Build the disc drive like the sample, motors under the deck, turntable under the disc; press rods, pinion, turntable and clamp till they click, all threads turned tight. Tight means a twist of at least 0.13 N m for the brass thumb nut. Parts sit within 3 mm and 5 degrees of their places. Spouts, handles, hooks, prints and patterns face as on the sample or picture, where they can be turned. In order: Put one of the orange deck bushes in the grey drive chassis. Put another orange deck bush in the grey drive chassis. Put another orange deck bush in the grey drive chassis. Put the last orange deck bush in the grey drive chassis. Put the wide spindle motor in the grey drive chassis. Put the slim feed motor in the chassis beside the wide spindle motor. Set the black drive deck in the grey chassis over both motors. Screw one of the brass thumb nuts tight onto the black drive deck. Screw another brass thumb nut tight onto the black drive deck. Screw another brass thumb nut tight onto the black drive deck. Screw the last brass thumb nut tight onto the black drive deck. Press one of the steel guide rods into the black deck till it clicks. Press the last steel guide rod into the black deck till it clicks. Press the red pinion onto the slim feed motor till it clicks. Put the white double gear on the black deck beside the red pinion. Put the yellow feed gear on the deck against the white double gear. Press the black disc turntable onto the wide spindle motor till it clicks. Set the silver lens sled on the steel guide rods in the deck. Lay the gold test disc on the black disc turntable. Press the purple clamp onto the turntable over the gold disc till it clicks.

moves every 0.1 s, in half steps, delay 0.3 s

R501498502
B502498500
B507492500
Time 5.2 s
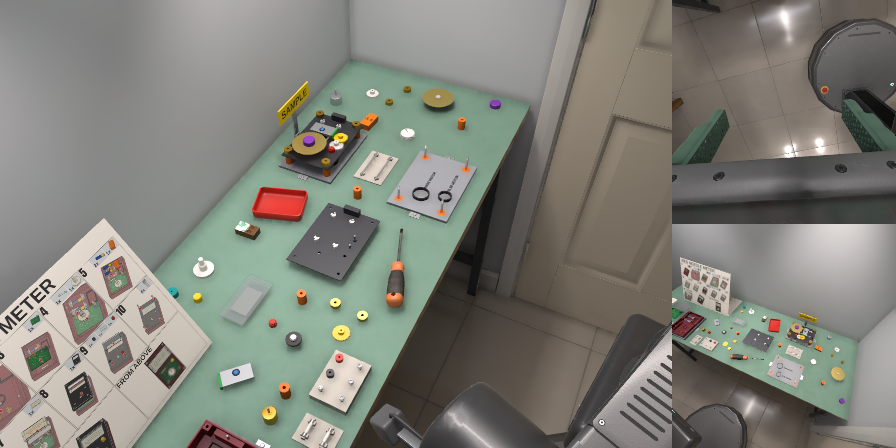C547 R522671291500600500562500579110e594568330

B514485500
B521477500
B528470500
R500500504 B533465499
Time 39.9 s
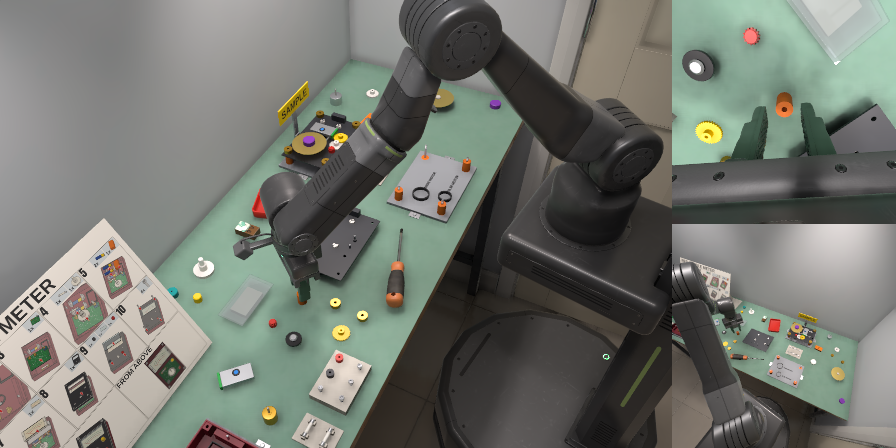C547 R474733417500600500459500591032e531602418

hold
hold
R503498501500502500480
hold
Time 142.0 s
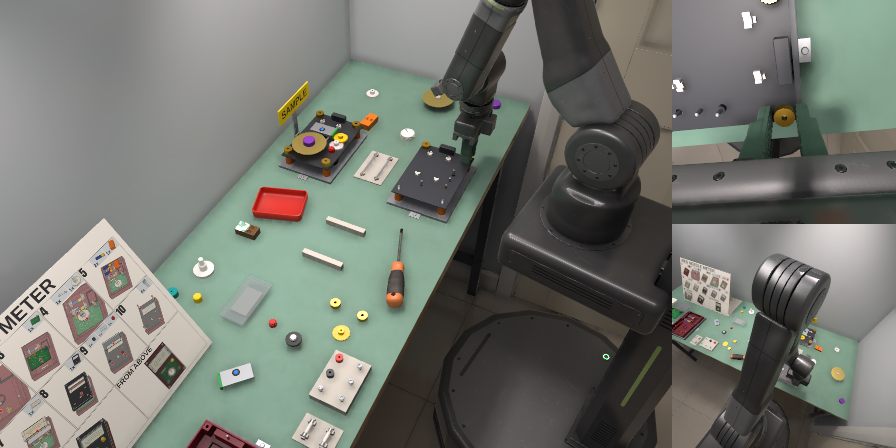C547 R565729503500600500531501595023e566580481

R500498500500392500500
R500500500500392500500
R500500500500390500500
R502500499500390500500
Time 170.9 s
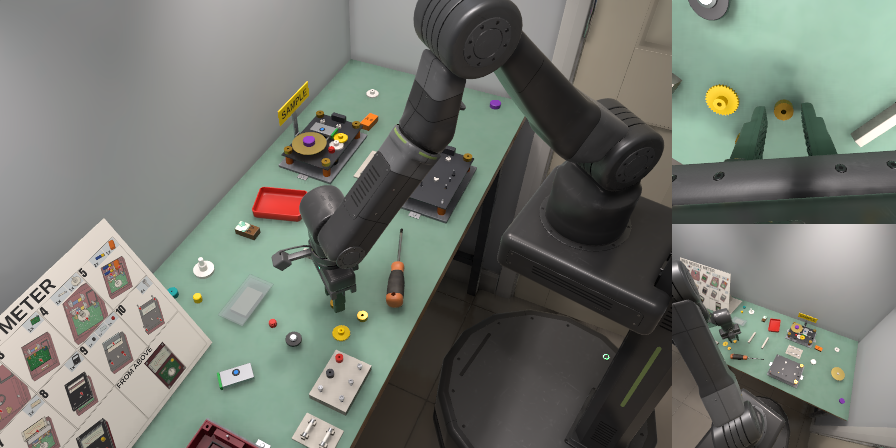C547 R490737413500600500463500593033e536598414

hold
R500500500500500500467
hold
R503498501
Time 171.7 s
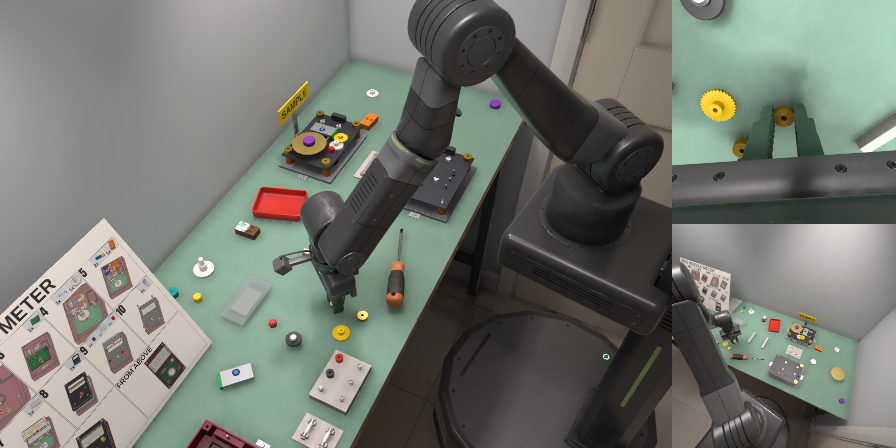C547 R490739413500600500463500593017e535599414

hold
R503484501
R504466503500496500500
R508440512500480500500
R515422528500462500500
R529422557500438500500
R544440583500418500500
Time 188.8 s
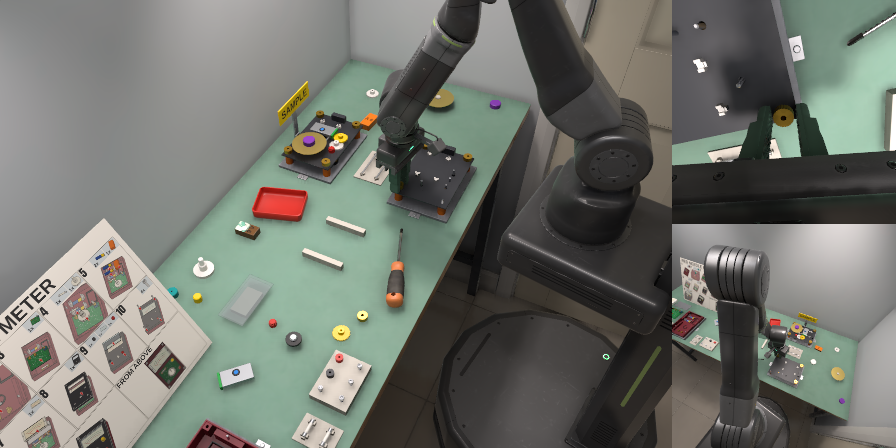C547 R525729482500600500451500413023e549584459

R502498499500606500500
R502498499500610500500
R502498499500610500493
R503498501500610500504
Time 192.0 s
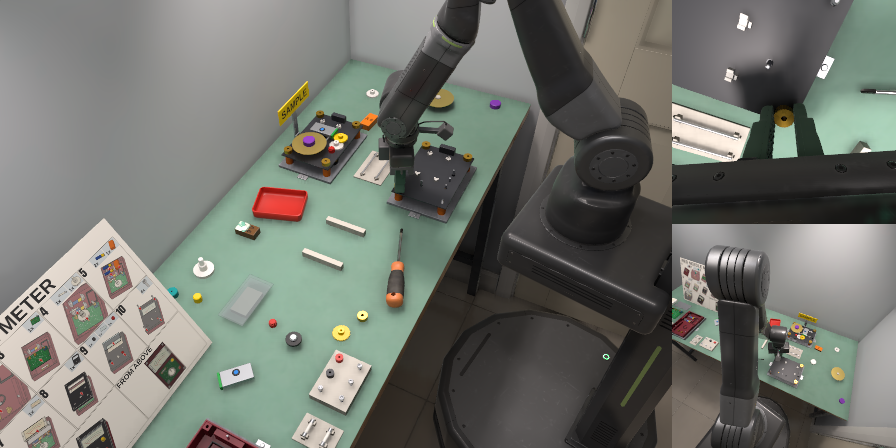C547 R526729482500600500496500400018e549584459

R501498497500444500500
R501498497498408501500
R502498499498392501500
R501498502500390500500
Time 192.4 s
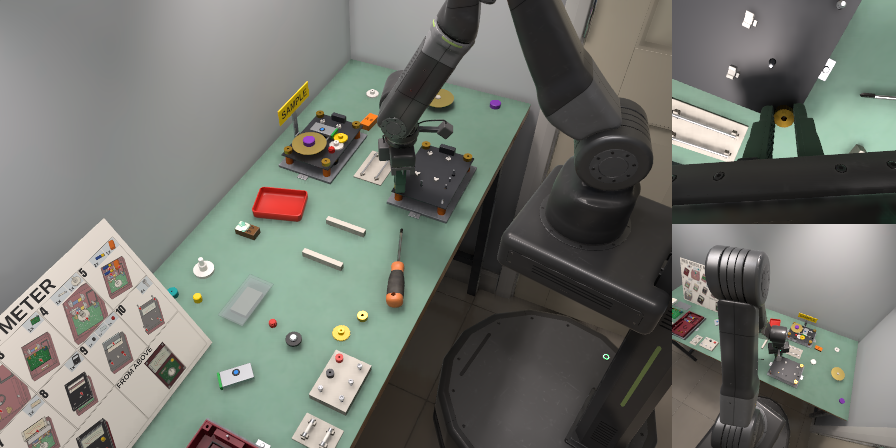C547 R526729482500600500515500401026e549584459

R500498500500390500500
R502500499500390500500
R502500499500392500500
R502500499500392500500
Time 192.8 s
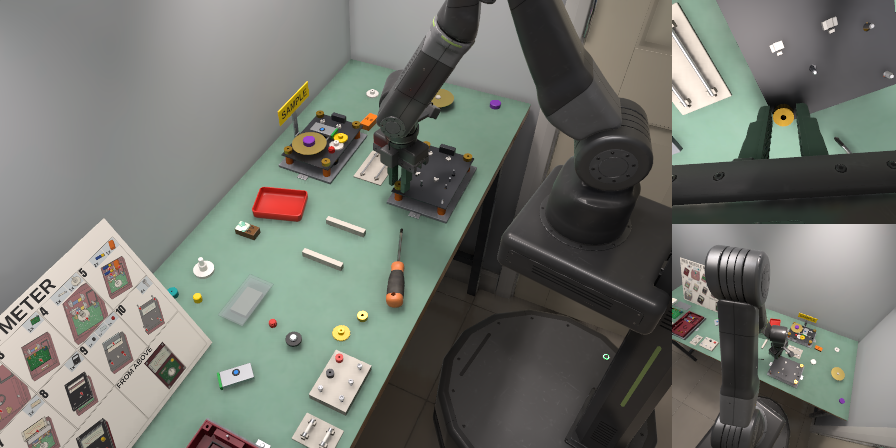C547 R525729482500600500583500444023e549584459

R502498499500390500500
R503498501500390500500
R503498501500390500500
R502500499500392500500
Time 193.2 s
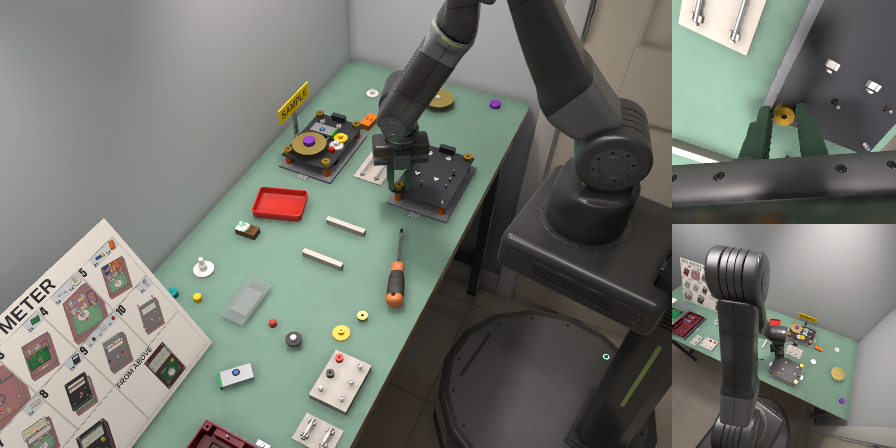C547 R525729482500600500597500524023e549584459

R502500499500392500500
R502498499500390500500
R502498499500390500500
R502498499500390500500
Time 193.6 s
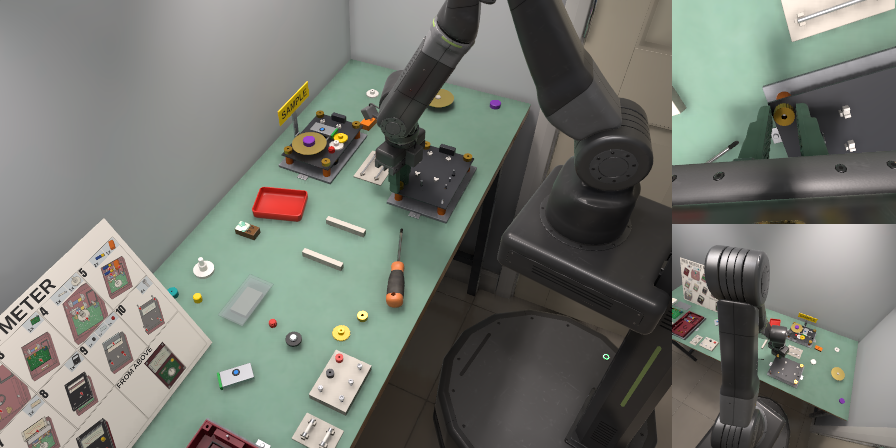C547 R525729482500600500548500587023e549584459

R503500501500392500500
R503500501500392500500
R502500499500390500500
R502498499500390500500
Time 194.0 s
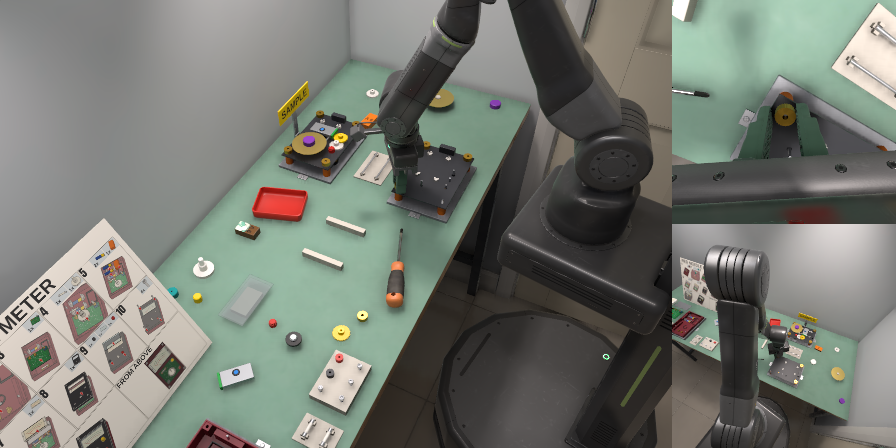C547 R526729482500600500468500595023e549584459

R500498500500390500500
R500498500500392500500
R502500499500392500500
R503500501500390500500
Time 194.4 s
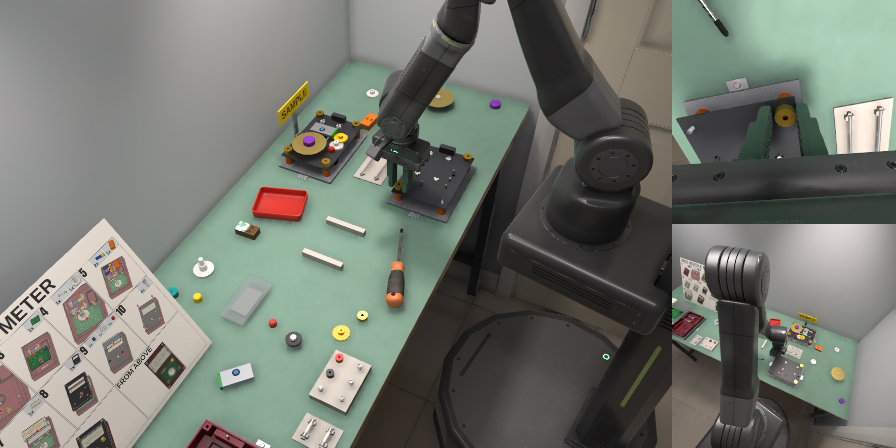C547 R525729482500600500408500540023e549584459

R503498501500390500500
R502498499500390500500
R502498499500390500500
R502500499498400501490
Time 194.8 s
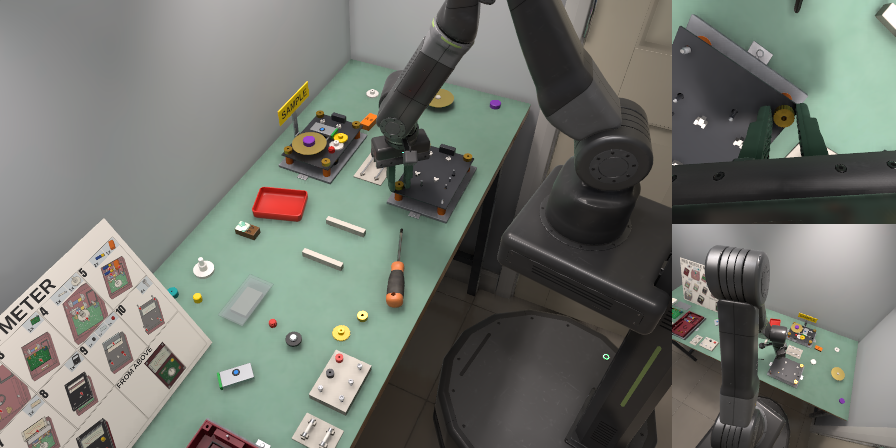C547 R525729482500600500409500459023e549584459

R503500501498444501500
R503498501500496500500
R502498499501550502500
R502498499501590502500
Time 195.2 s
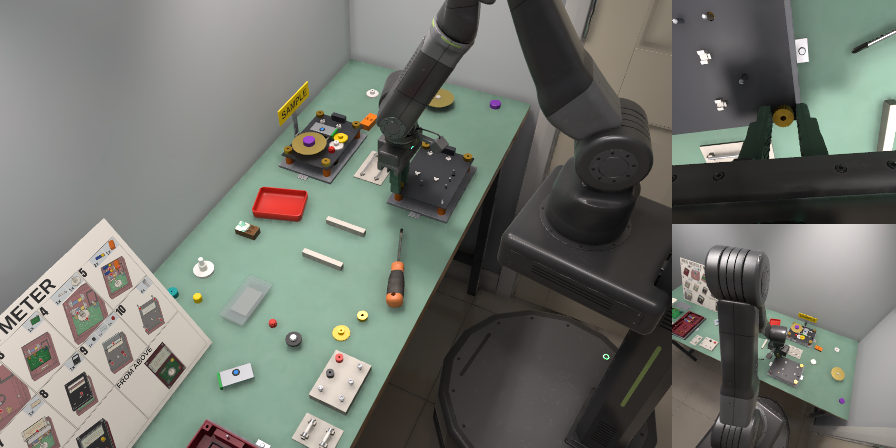C547 R526729482500600500453500412018e549584459

R502498499500606500493
R502498499500608500504
R502498499500608500500
R502498499500610500500
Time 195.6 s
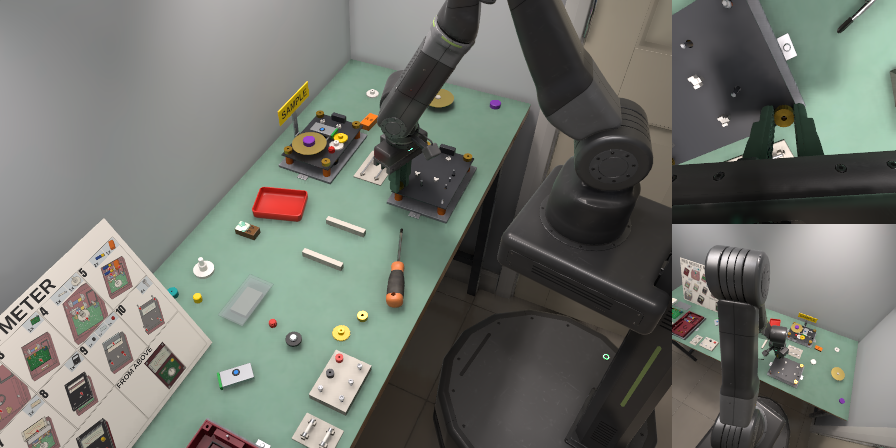C547 R525729482500600500413500450018e549584459

R502498499500610500500
R502498499500610500500
R503498501500608500500
R504498500500608500500
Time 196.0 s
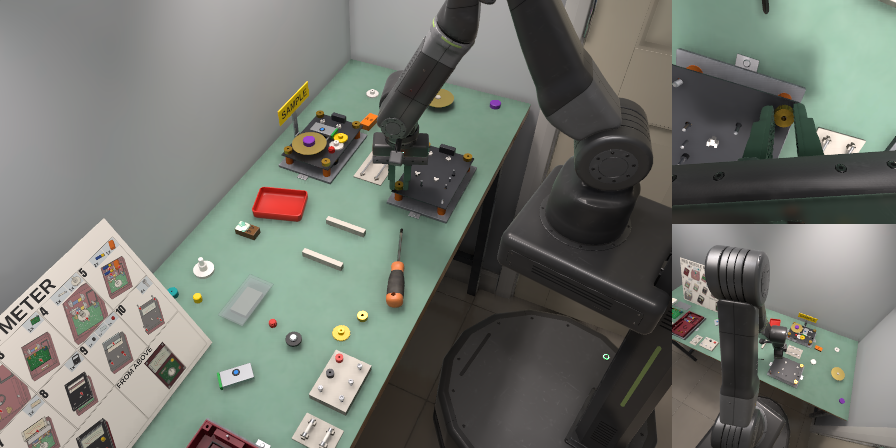C547 R525729482500600500405500531018e549584459

R504498498500610500500
R504498498500610500500
R504498498500610500500
R504498498500608500500
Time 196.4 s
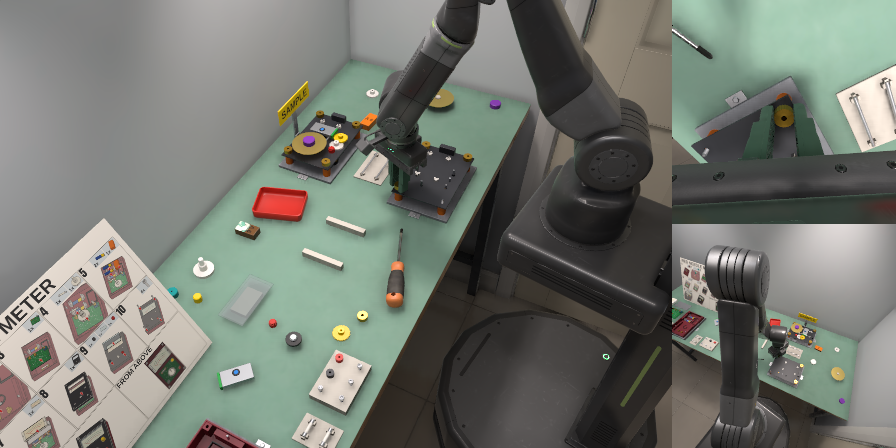C547 R525729482500600500458500591018e549584459

R504498498500608500500
R504498498500610500500
R504498498500610500500
R504498498500610500500
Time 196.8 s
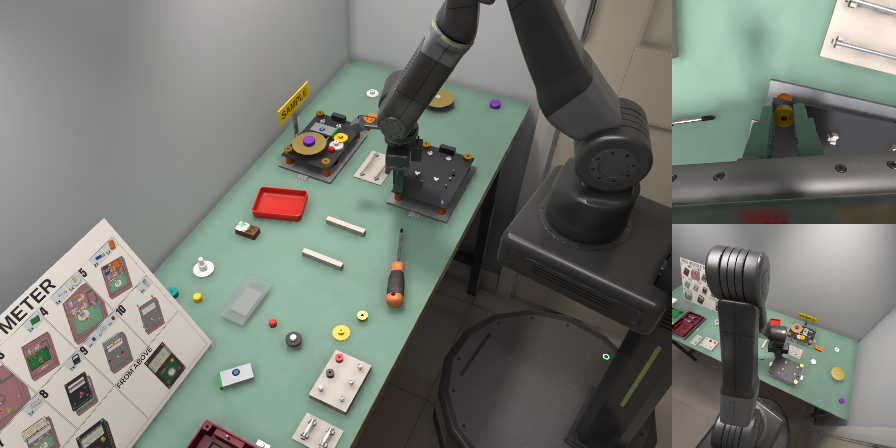C547 R525729482500600500538500592018e549584459

R504498498500608500500
R504498498500608500500
R503498496500610500500
R503498496500610500500
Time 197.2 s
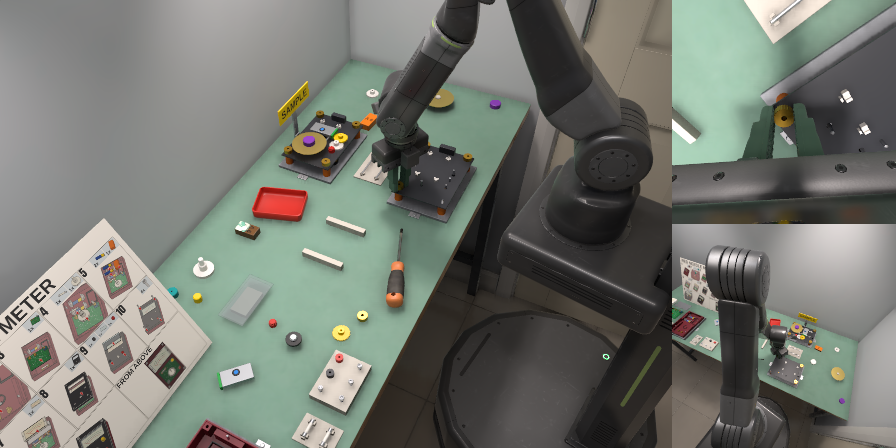C547 R525729482500600500594500534018e549584459

R503498496498608501500
R503498496499608503500
R501498497500610500500
R501498497500610500500
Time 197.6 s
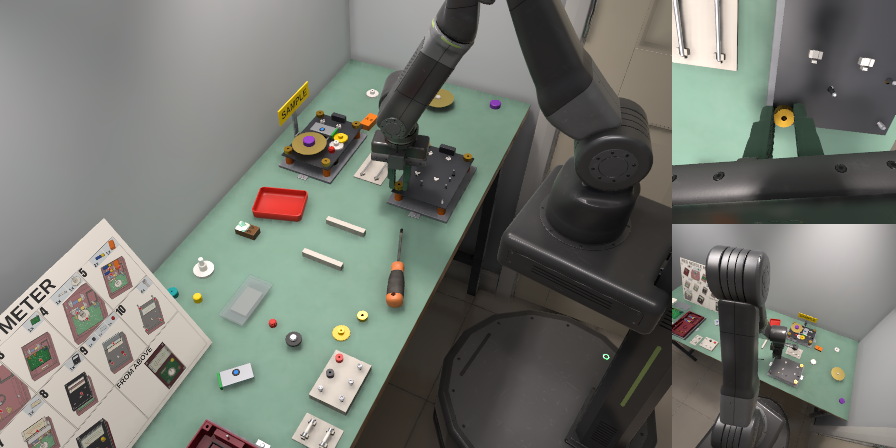C547 R525729482500600500589500454018e549584459

R501498497500610500500
R501498497500602500500
R501498497501562502500
R502498499501522502500
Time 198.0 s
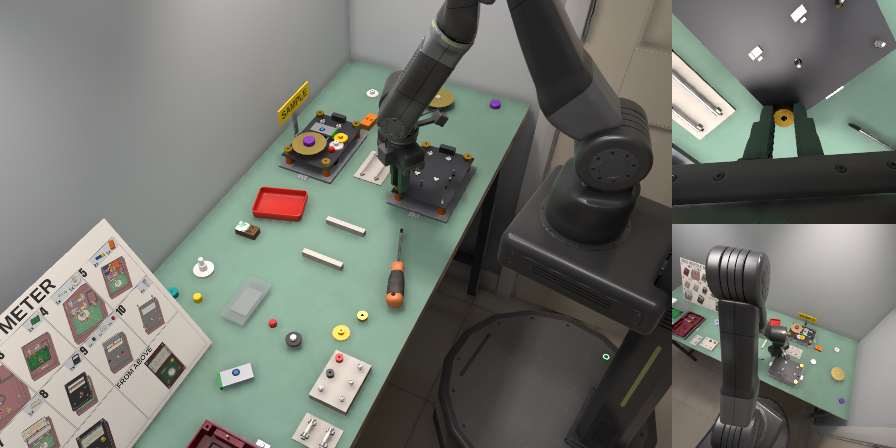C547 R526729482500600500525500403018e549584459

hold
hold
R501498497500494500510
R501498497500482500505
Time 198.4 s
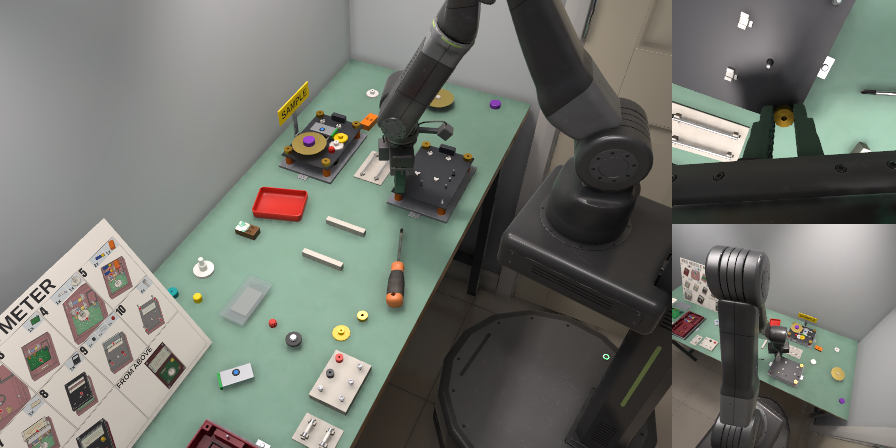C547 R526729482500600500497500400018e549584459

R502498499500446500500
R502498499500408500500
R502498499500392500500
R502498499500392500500
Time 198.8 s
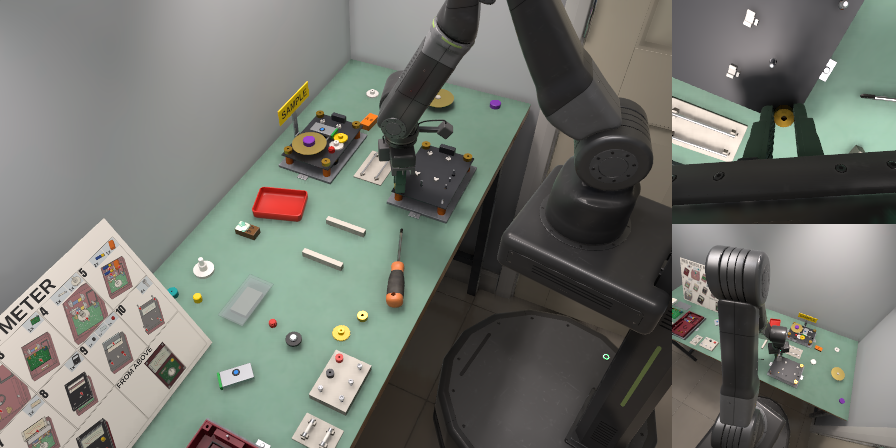C547 R526729482500600500517500401022e549584459

R502498499500392500500
R502500499500390500500
R502500499500390500500
R502500499500392500500
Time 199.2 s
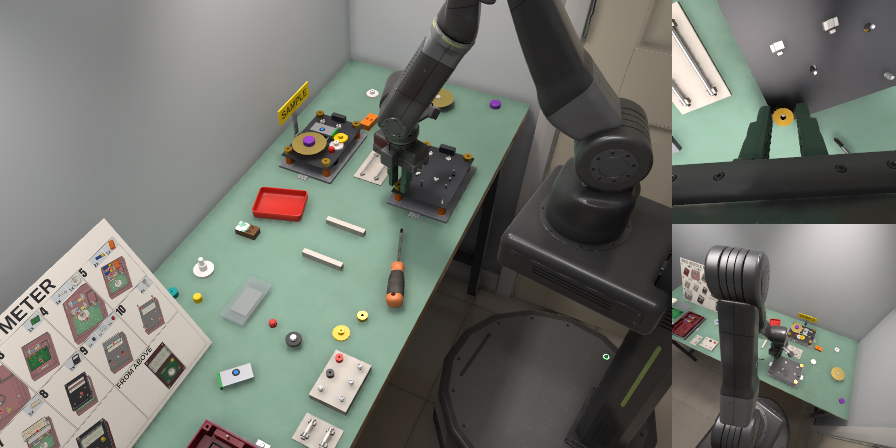C547 R525729482500600500583500445023e549584459

R502498499500392500500
R503498501499390498500
R503498501500390500500
R500500500500392500500
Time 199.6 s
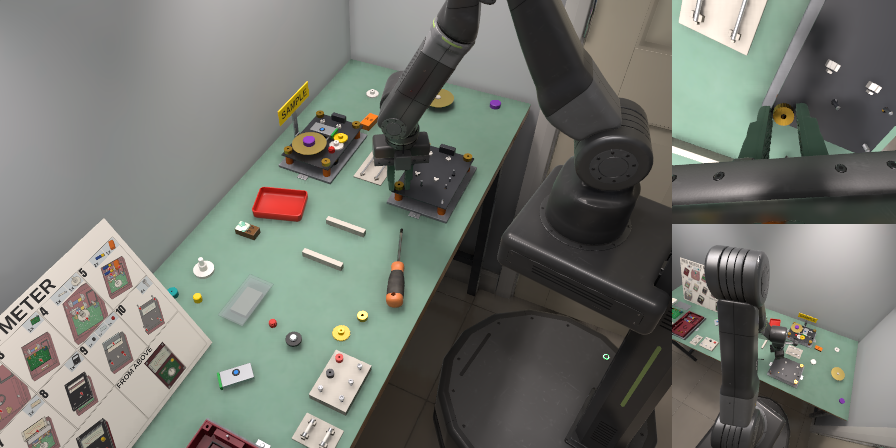C547 R525729482500600500597500524023e549584459

R502500499500392500500
R502498499500390500500
R502498499500390500500
R502498499500392500500
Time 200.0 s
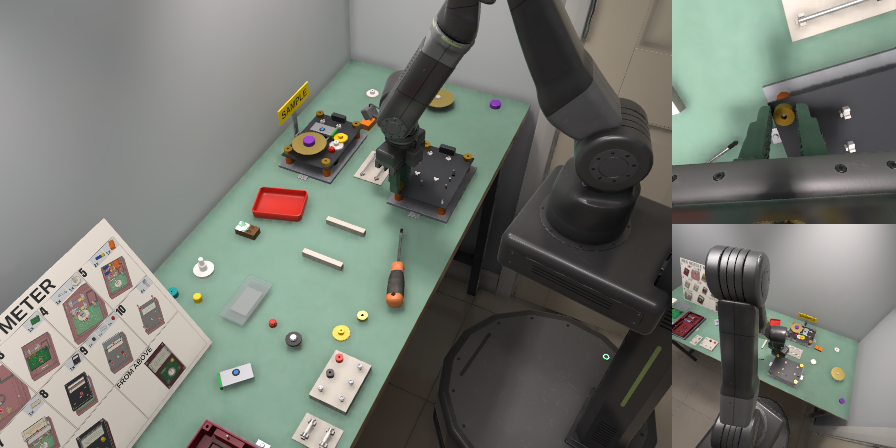C547 R525729482500600500548500588023e549584459

R502500499500392500500
R503500501500390500500
R501498502500390500500
R500498500500392500500
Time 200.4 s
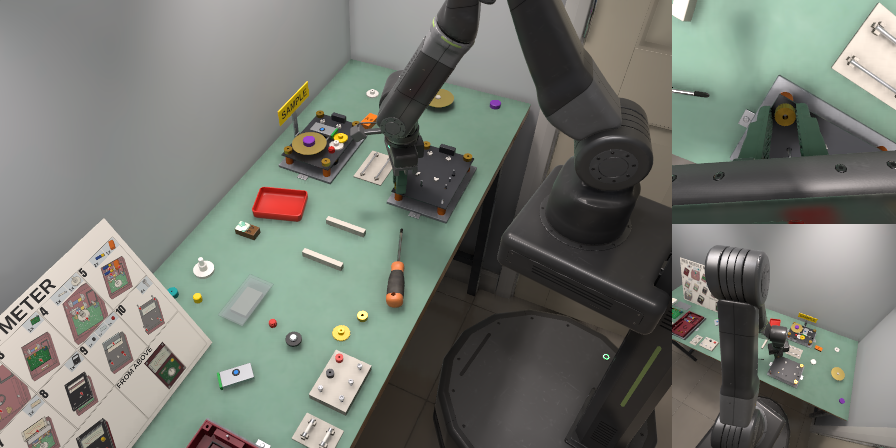C547 R526729482500600500468500595023e549584459

R502498499500392500500
R502500499500390500500
R502500499501390502500
R502498499501392502500
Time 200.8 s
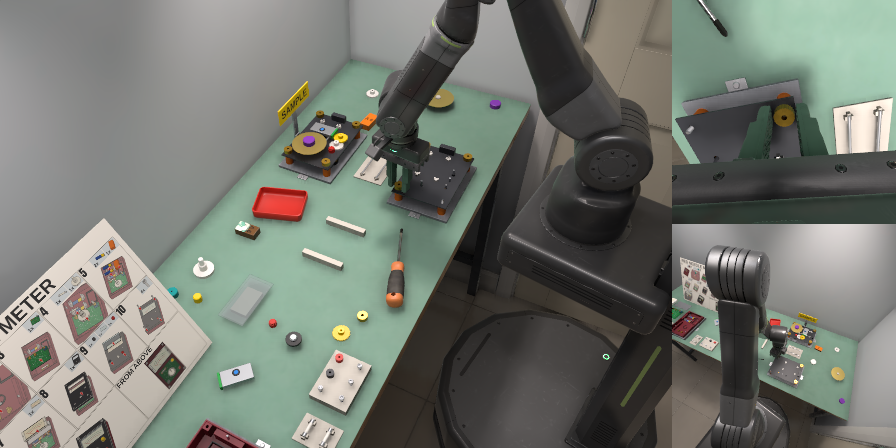C547 R525729482500600500408500540023e549584459

R503498501500392500500
R503500501500390500500
R502500499500390500500
R502498499500400500490
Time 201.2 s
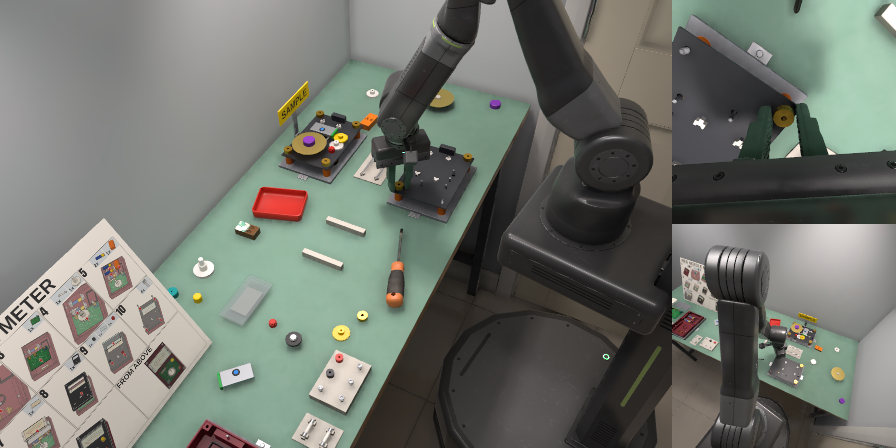C547 R525729482500600500409500460023e549584459

R502498499500444500500
R503498501500496500500
R502500499500550500500
R502500499500588500500
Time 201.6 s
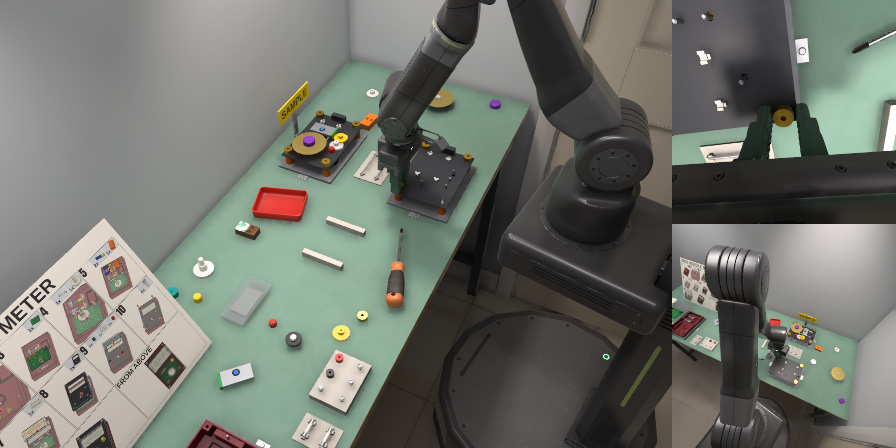C547 R525729482500600500453500412023e549584459

R502500499500606500500
R502500499500610500494
R502500499500610500500
R502500499500610500500
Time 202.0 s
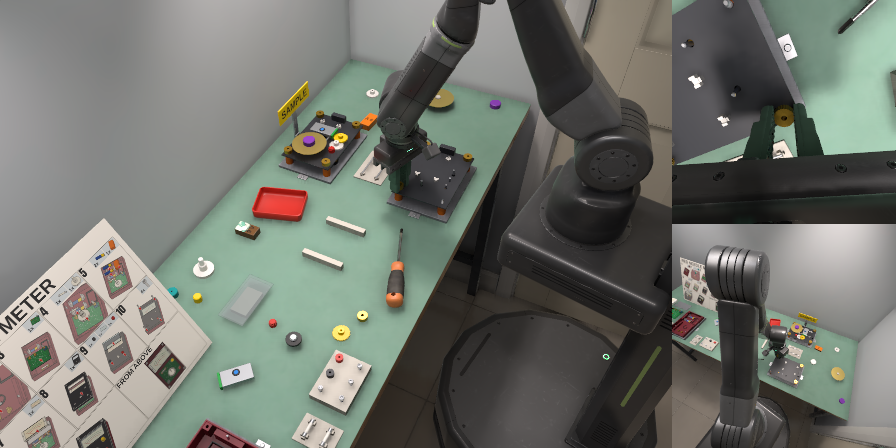C547 R525729482500600500413500450018e549584459

R503500501500608500500
R503500501500608500500
R503500501500610500500
R504500500500610500500
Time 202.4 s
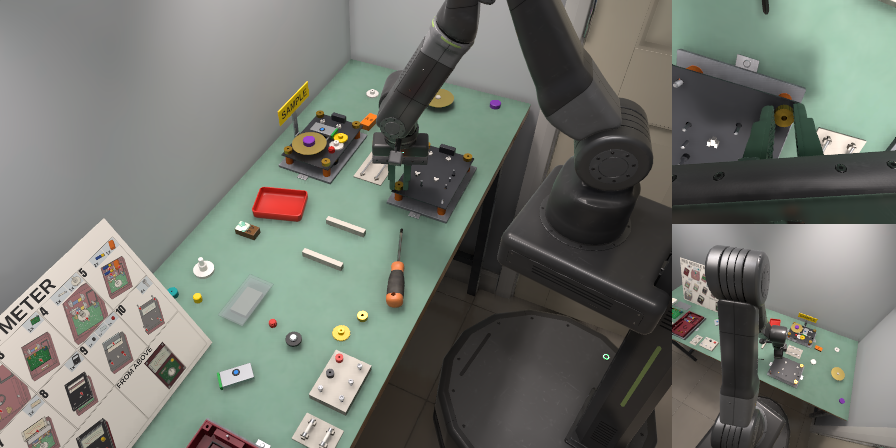C547 R525729482500600500405500530018e549584459

R504500500500608500500
R504500498500608500500
R504500498500610500500
R504500498500610500500
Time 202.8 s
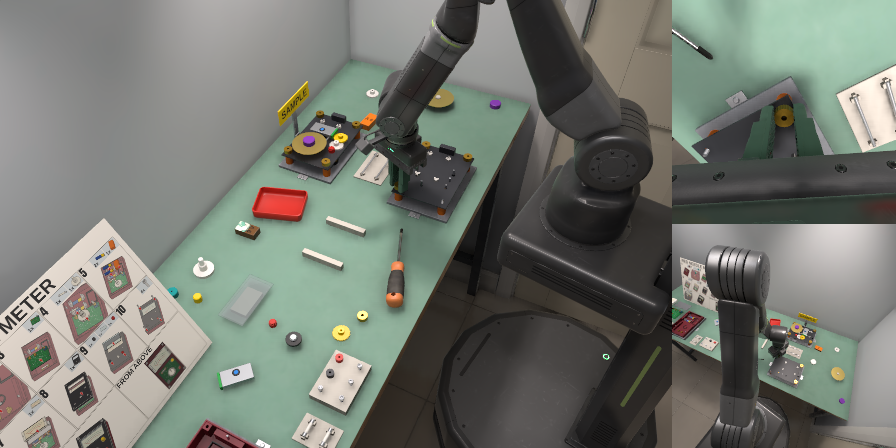C547 R525729482500600500458500591018e549584459

R504500498500608500500
R504500498500608500500
R504500498500610500500
R504500498500610500500
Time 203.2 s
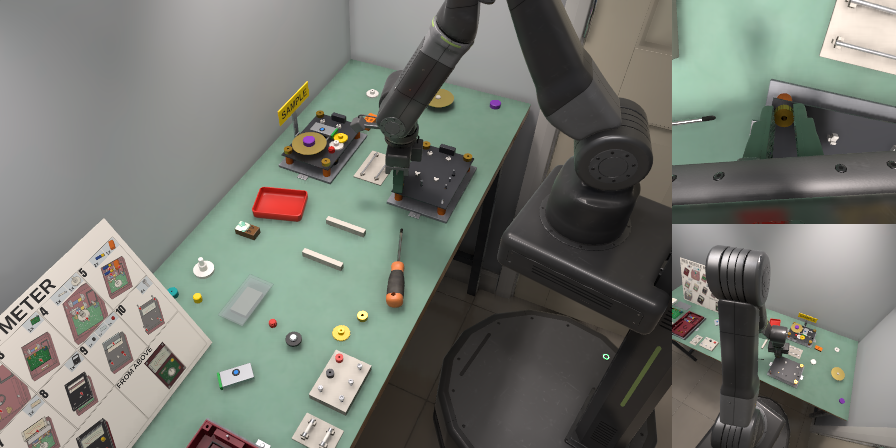C547 R525729482500600500538500592018e549584459

R504500498500608500500
R503500496500608500500
R503500496500610500500
R503500496498610501500
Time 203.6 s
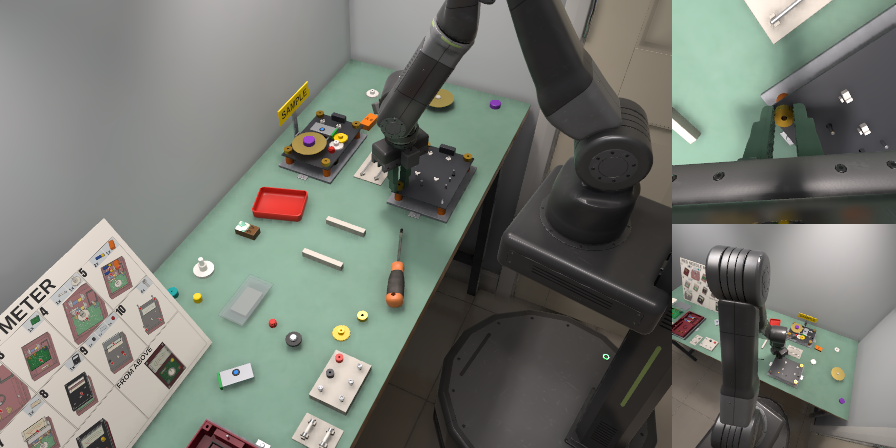C547 R525729482500600500594500534018e549584459

R503500496498608501500
R503500496500608500500
R501500497500610500500
R501500497500610500500
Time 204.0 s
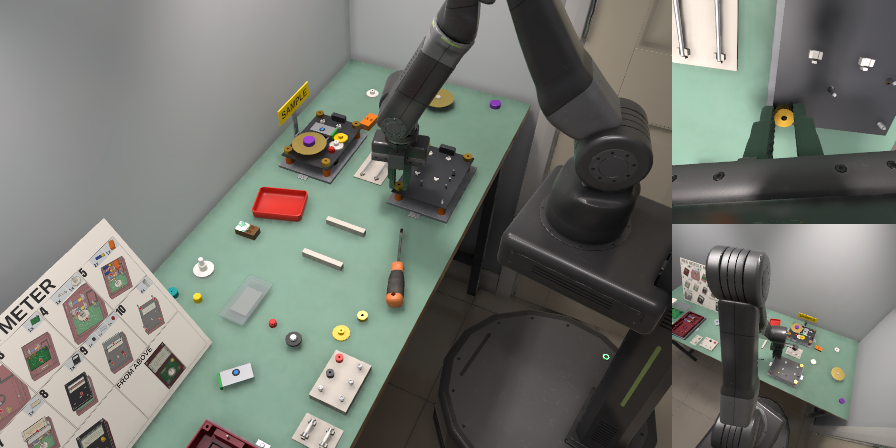C547 R525729482500600500589500454018e549584459

R501500497500608500500
R501500497498600501500
R501500497500564500500
hold
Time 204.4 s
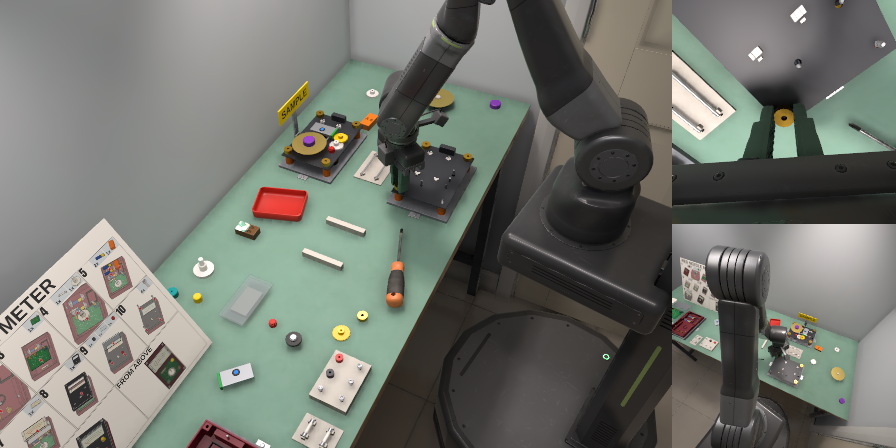C547 R526729482501600500526500403018e549584459

hold
hold
R501500497499494503510
R501500497499482503505
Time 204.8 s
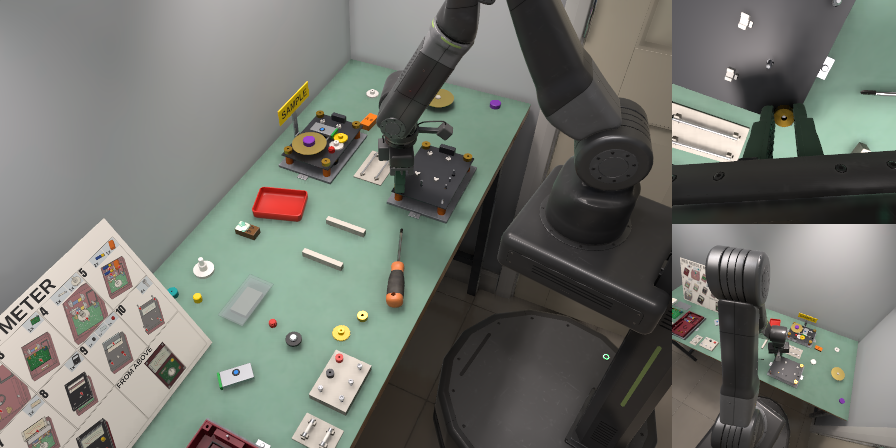C547 R526729482501600500498500400017e549584459

R502500499500446500500
R501500497500408500500
R501498497500392500500
R502498499500390500500
R503498501500392500500
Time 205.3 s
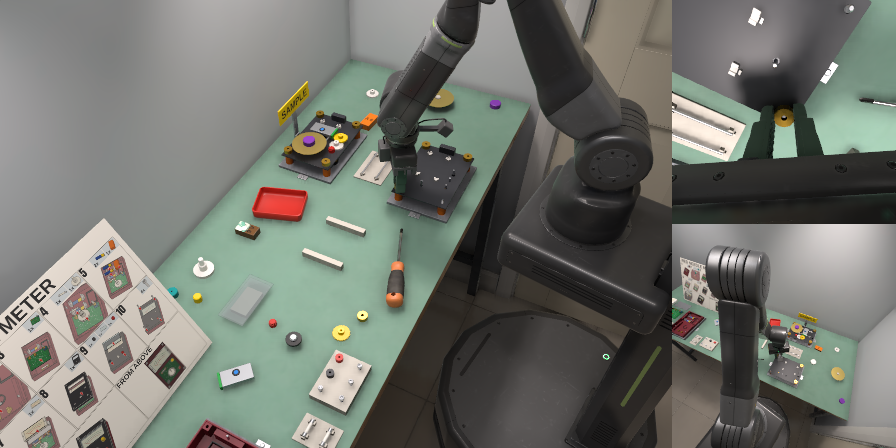C547 R526729482500600500526500403028e549584459

R501500502500392500500
R500500500500390500500
R502498499500390500500
R502498499500392500500
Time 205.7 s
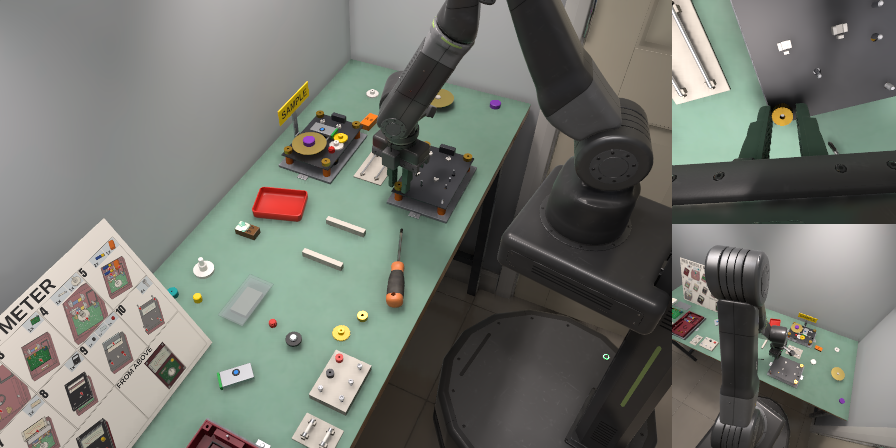C547 R526729482500600500589500454023e549584459

R503500501500392500500
R503500501500390500500
R502498499500390500500
R502498499500392500500
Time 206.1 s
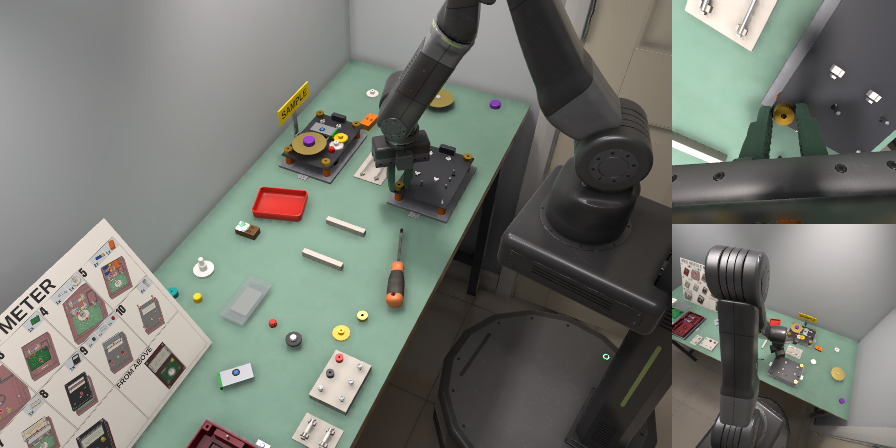C547 R525729482500600500594500534023e549584459

R502498499500392500500
R502500499500390500500
R502500499500390500500
R502500499500392500500
